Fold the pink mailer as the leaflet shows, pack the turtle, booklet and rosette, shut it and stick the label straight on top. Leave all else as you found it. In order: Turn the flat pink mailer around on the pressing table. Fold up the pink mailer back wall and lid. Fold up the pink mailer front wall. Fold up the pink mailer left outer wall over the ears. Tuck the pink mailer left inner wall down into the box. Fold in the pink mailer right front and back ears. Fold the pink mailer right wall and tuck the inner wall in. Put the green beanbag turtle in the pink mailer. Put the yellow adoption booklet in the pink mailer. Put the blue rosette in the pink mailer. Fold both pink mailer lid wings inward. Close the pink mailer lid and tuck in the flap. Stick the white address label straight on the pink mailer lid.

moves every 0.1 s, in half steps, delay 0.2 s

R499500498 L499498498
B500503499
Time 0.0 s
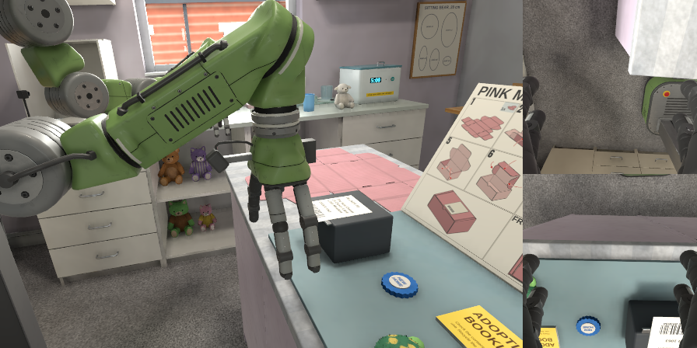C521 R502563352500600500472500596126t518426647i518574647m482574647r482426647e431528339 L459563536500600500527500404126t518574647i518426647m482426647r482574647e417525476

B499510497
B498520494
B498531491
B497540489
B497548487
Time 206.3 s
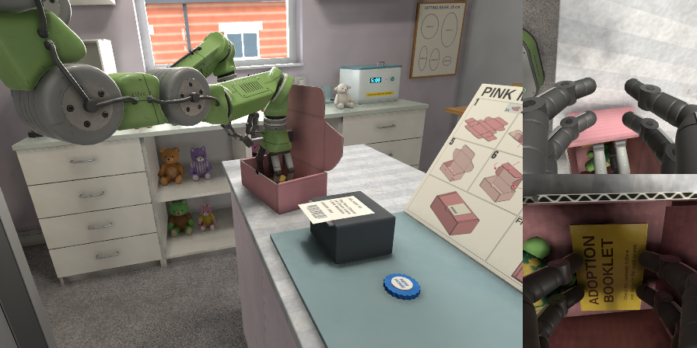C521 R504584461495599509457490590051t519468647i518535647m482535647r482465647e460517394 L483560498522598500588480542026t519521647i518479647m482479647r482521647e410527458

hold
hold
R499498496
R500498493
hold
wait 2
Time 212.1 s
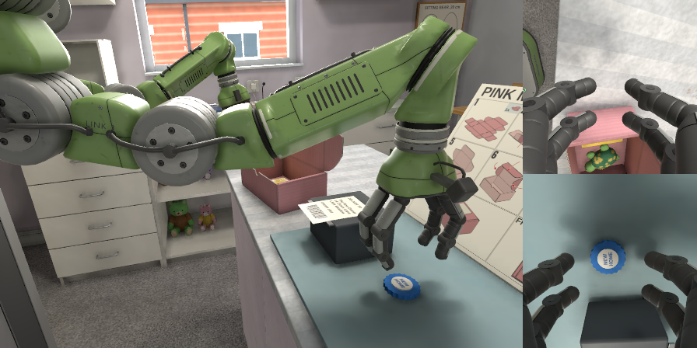C521 R546569350500600500402500481065t519459647i518540647m482540647r482460647e471525350 L483559498522598500588480542026t519521647i518479647m482479647r482521647e410527458

hold
hold
R498518501
R500540503
R500558503
R501560502
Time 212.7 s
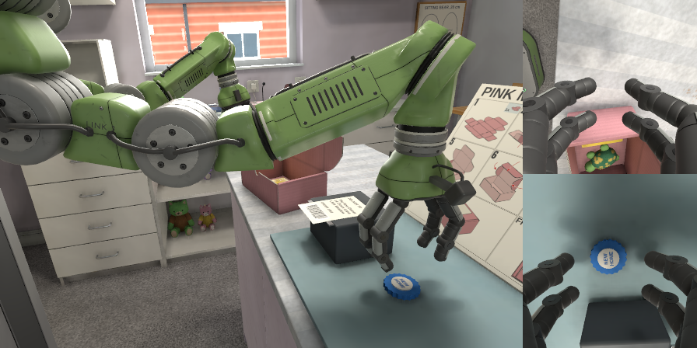C521 R547573350500600500402500481065t519459647i518540647m482540647r482460647e471527350 L483559498522598500588480542026t519521647i518479647m482479647r482521647e410527458

R498550501
R498532501
R498514501
R497504500
hold
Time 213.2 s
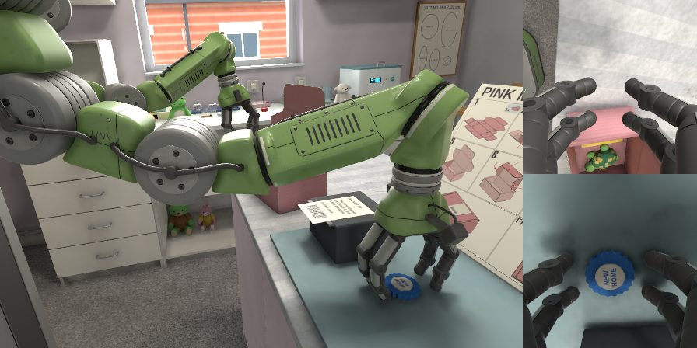C521 R547584351500600500402500481065t519459647i518540647m482540647r482460647e470532350 L483559498522598500588480542026t519521647i518479647m482479647r482521647e410527458

hold
Rt500503500i500497500m500497500r500503500
Rt500505500i500495500m500495500r500505500
Rt500505500
Rt500505500i500495500m500495500r500505500
Rt500505500i500495500m500495500r500505500
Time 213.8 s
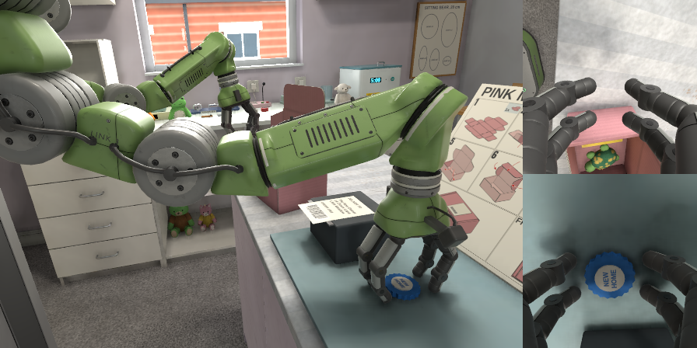C521 R547584351500600500402500481057t519464647i518537647m482537647r482463647e470532350 L483559498522598500588480542026t519521647i518479647m482479647r482521647e410527458

Rt500505500i500495500m500495500r500505500
Rt500505500i500495500m500495500r500505500
Rt500505500i500495500m500495500r500505500
Rt500505500i500494500m500494500r500505500
Rt500505500i500494500m500494500r500505500
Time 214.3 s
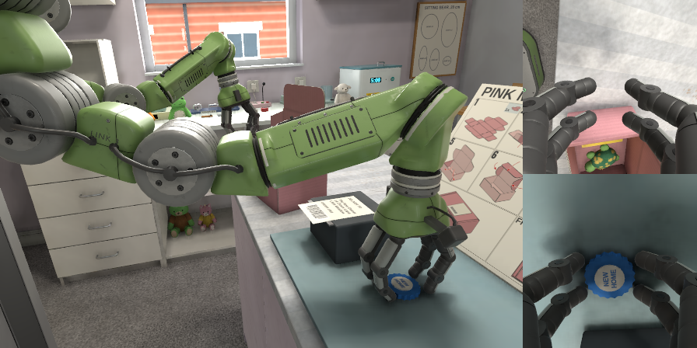C521 R547584351500600500402500481043t519471647i518530647m482530647r482470647e470532350 L483559498522598500588480542026t519521647i518479647m482479647r482521647e410527458

Rt500505500i500494500m500494500r500505500
Rt500505500i500494500m500499500r500501500
Rt500501499i500498499m500497499r500502499
Rt500505498i500493497m500491497r500508497
Rt500508497i500489496m500486496r500513496
hold
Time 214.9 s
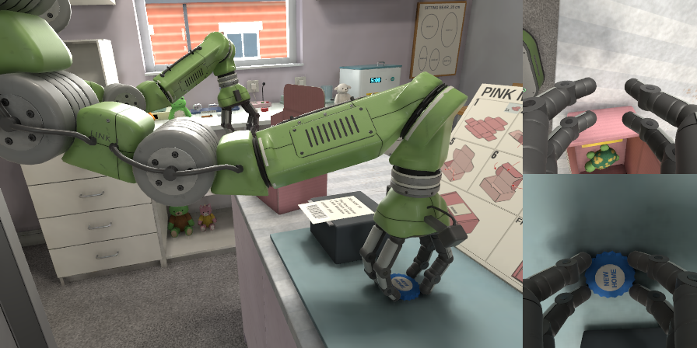C521 R547584351500600500402500481033t519475647i518525647m482527647r482472647e470532350 L483559498522598500588480542026t519521647i518479647m482479647r482521647e410527458

R497496500t500506498i500492498m500490497r500510498
R497484500t500505499m500492498r500508499
R498466501
R498442501m500493499r500508498
R499422498t500504499i500494498m500492498r500510497
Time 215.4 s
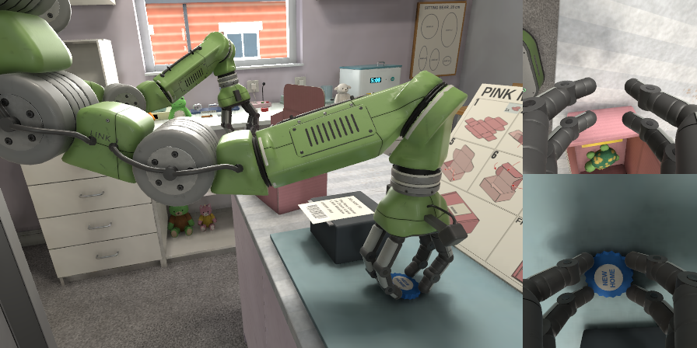C521 R547582351500600500402500481025t519480645i518521645m482523646r482475647e470531350 L483559498522598500588480542026t519521647i518479647m482479647r482521647e410527458

R499422498t500505498i500493498r500511496
R497438500t500506498i500492498m500490497r500513496
R497464500t500504499i500493499m500492498r500511497
Ri500494499r500510497
Ri500494498
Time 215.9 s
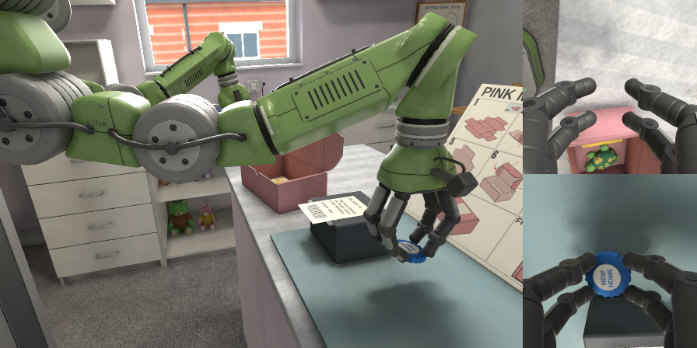C521 R547566351501600500402501481023t519480645i518519645m482522646r482476646e472523350 L483559498522598500588480542026t519521647i518479647m482479647r482521647e410527458

hold
R498496501500502500500
R498480507500514500500
R498462517501528502500
R492448539501548502500
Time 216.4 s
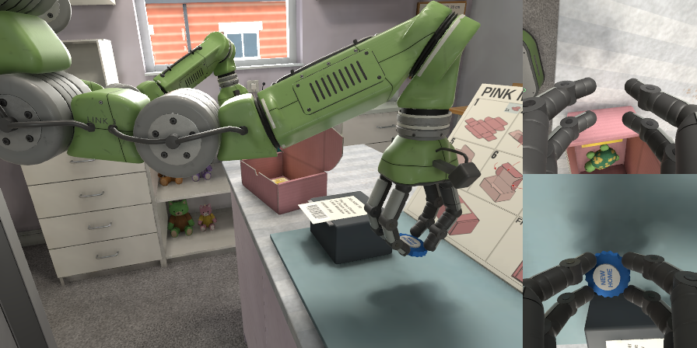C521 R547565351500600500402500483023t519480646i518519645m482521646r482475646e472522351 L483559498522598500588480542026t519521647i518479647m482479647r482521647e410527458

R481446565501566502500
R466462594501574504500
R453480614501574504500t499505498i500492497m500491497r500512496
R447492626502572503500t499506498i500491497m500489497r500514496
R446498627502570503500i500490496m500488496e470488540
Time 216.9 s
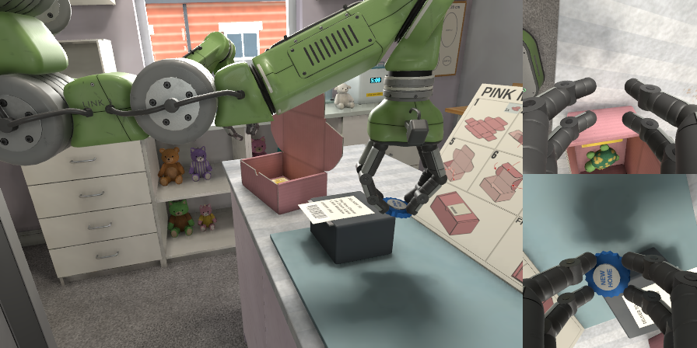C521 R543554366498600501405498532023t519481646i518519645m482521646r482476646e469511357 L483559498522598500588480542026t519521647i518479647m482479647r482521647e410527458

R446502627502562503500i500490497e479498541
R447506626502556503500e484504542
R450508626504552502500r500514495e488504544
R450510626504548502500e491500544
R450510619502536503500e492496546
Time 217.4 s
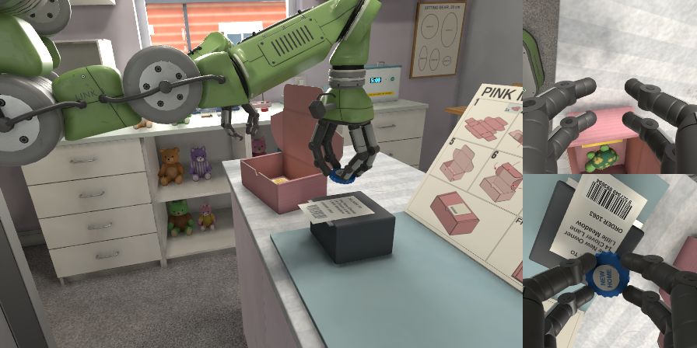C521 R530554399498600503437497578021t518480646i518518645m482520645r482476647e463510368 L483559498522598500588480542026t519521647i518479647m482479647r482521647e410527458

R449510614501522502500e495494546
R450512609503510500500e496496548
R451510608503504500500e498498550
R452510605
R452510605
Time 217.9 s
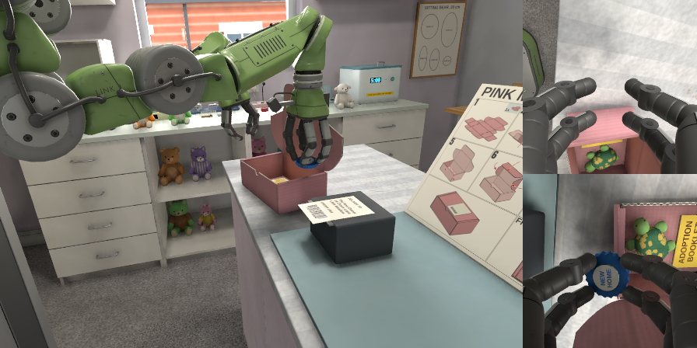C521 R520557427498600504456496590021t518480646i518518645m482520645r482476646e461509377 L483559498522598500588480542026t519521647i518479647m482479647r482521647e410527458

R454512601
R454516595
R465530572
R478548547
R489564521
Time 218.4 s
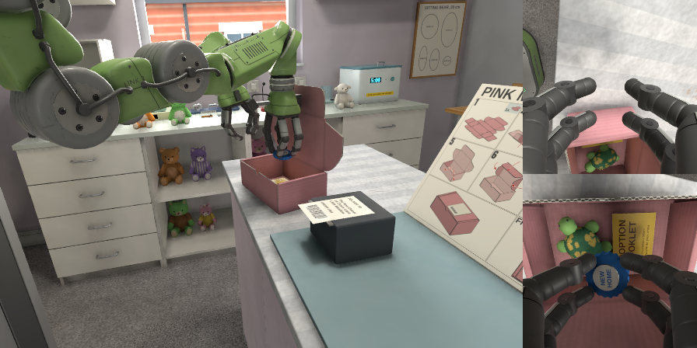C521 R507561456497600504457496590021t518480646i518517645m482520645r482476646e460507394 L483560498522598500588480542026t519521647i518479647m482479647r482521647e410527458

R496570508
R497570500
R499562498
R499546498
R499530498t500505498i500493498m500491498r500513496
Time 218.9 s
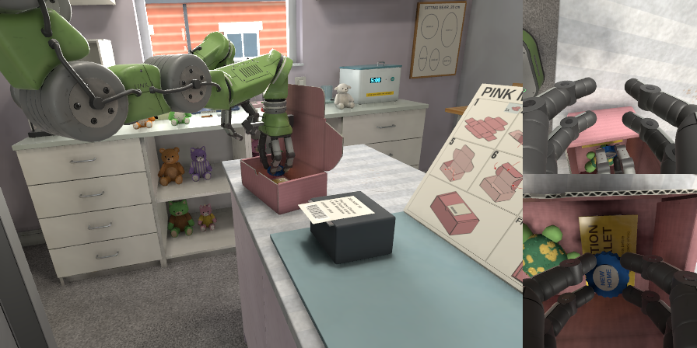C521 R505578461497600504457495590021t518480646i518517645m482520645r482476646e460514396 L483559498522598500588480542026t519521647i518479647m482479647r482521647e410527458

R499514498t500503499i500496499m500494499r500509497
hold
Rt500504499i500494498m500492498r500511497
Rt500505498i500492497m500490496r500512496
Rt500506498i500490497m500488496r500514496
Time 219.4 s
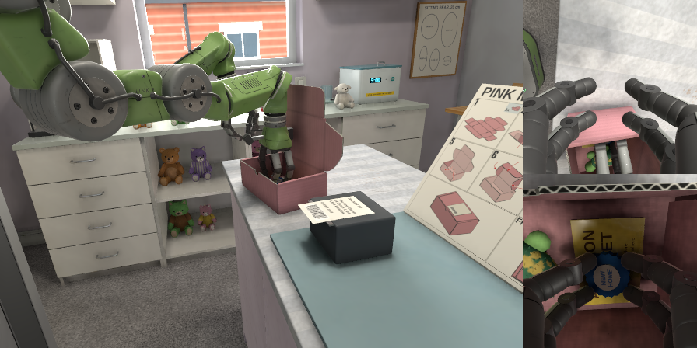C521 R505583461498600504457495590022t519481645i518518645m482521646r482476646e460516396 L483559498522598500588480542026t519521647i518479647m482479647r482521647e410527458

Rt500504498i500492497m500491496r500511496
Rt500497500i500501499m500499499r500503499
Rt499489502i500510501m500509501r500494501
Rt499487502i500513501m500512501r500491501
Rt500487501i500512501m500512501r500489501
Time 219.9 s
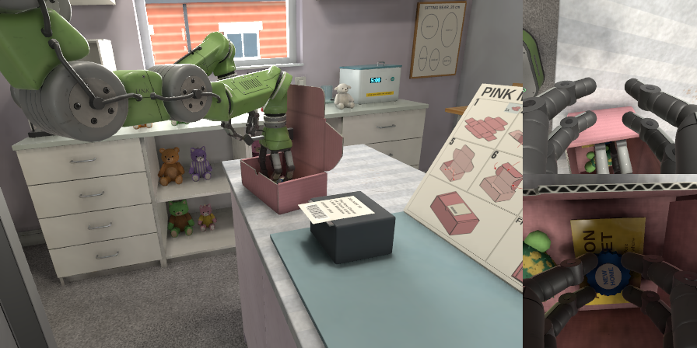C521 R505584461498600504457495590023t519481645i518519645m482520645r482477645e460516396 L483560498522598500588480542026t519521647i518479647m482479647r482521647e410527458

Rt500493500r500494500
Rt500498500m500503500
Rt500501500
R498490497
R498478497
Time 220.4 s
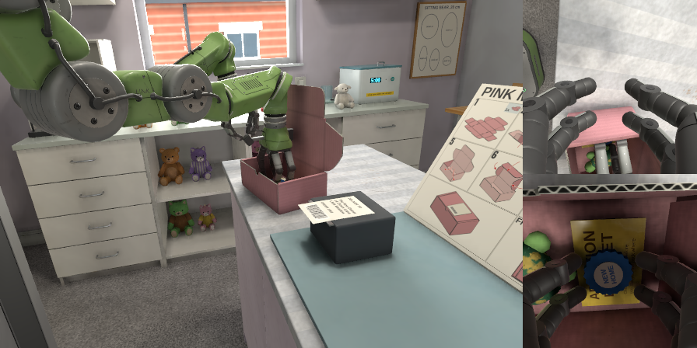C521 R505584461497600504457495590049t518467647i518532646m482532646r482468646e460516396 L483560498522598500588480542026t519521647i518479647m482479647r482521647e410527458

R500458497
R500436497
R500418497
R498416497
R498436497
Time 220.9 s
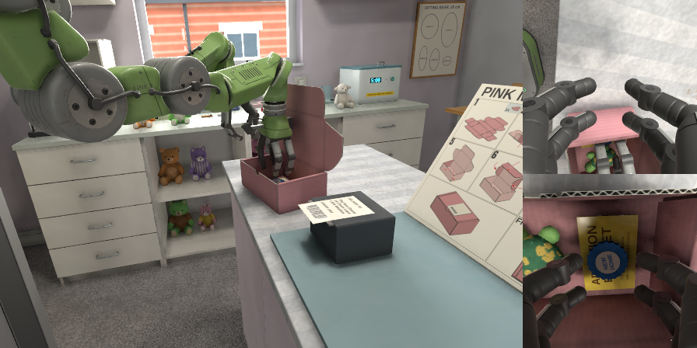C521 R505574461498600505457495590049t518468646i518532646m482532646r482468646e460513396 L483560498522598500588480542026t519521647i518479647m482479647r482521647e410527458

R499464498
R500488497
hold
hold
hold
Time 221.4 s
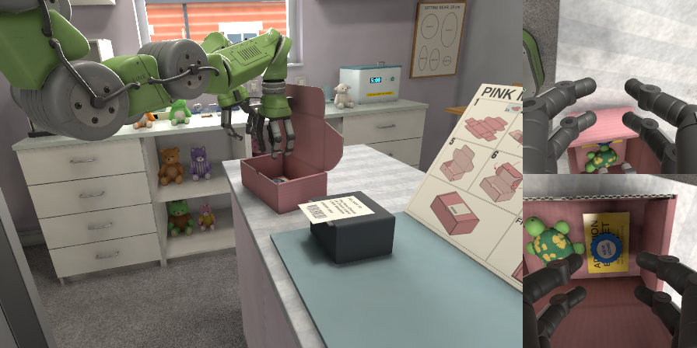C521 R505563461497600504457495590049t518468646i518532646m482532646r482468646e460506396 L483560498522598500588480542026t519521647i518479647m482479647r482521647e410527458

hold
hold
R498498497
R498498494
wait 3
R503494478499488496500t500505500i500495500m500495500r500505500
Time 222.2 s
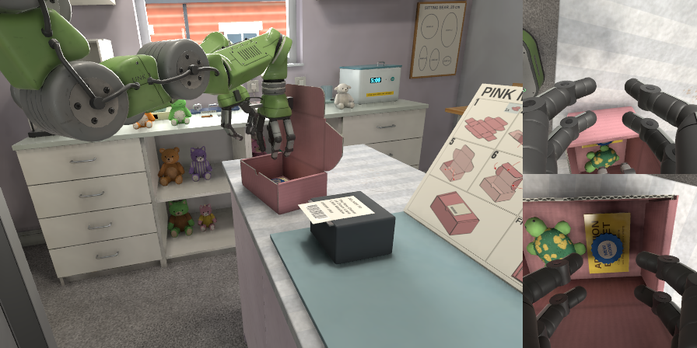C521 R505563461497600504457495590049t518468646i518532646m482532646r482468646e460506396 L483560498522598500588480542026t519521647i518479647m482479647r482521647e410527458

R508488454498474491500t500511500i500489500m500489500r500511500
R513482422499458488500t500504499i500494499m500494499r500506499
R518478398498444484500t500514496i500479494m500479494r500521494
R525478385499436483500t500503500i500498500m500498500r500502500
R531478383499430483500i500499502m500499502r500501502
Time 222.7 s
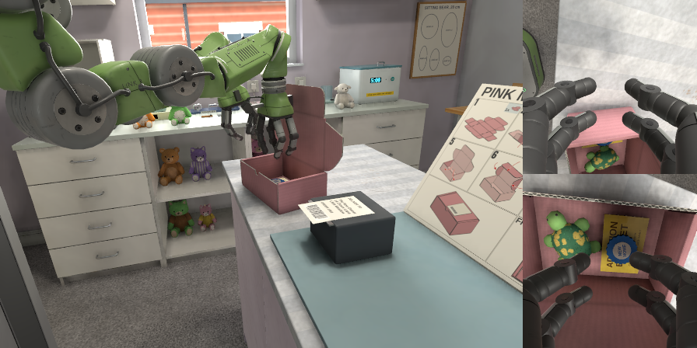C521 R507561453502600504442498582033t518476646i518525646m482525646r482475646e458509390 L483560498522598500588480542026t519521647i518479647m482479647r482521647e410527458

R541482383501426484500t500506499i500492498m500492498r500509498
R548486385502424486500t500499501i500502501m500502501r500498501
R555486388503424488500 L502498499
R561484395504426489500 L504494502
R578480418502428493500 L512486506498498501500
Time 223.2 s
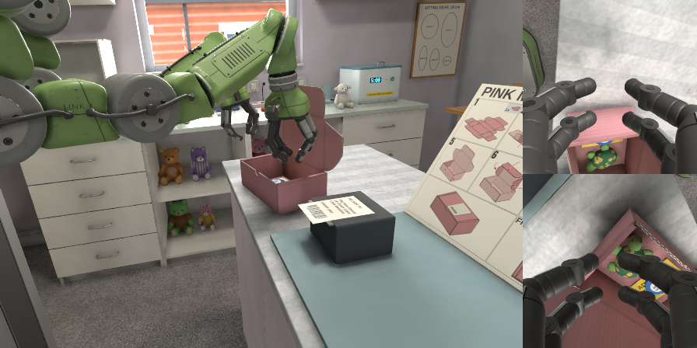C521 R516556424512599511406508533015t518483645i518514644m482514644r482486644e451519371 L483559498522598500588480542026t519521647i518479647m482479647r482521647e410527458

R593476444499434496500 L521480511494494502500
R595474480499444498500 L532474516493494500500
R586474510498454501500 L533472517493494500500
R561472537500464500500 L533468517494494502500
R533472550502476499500 L531466517494492502500
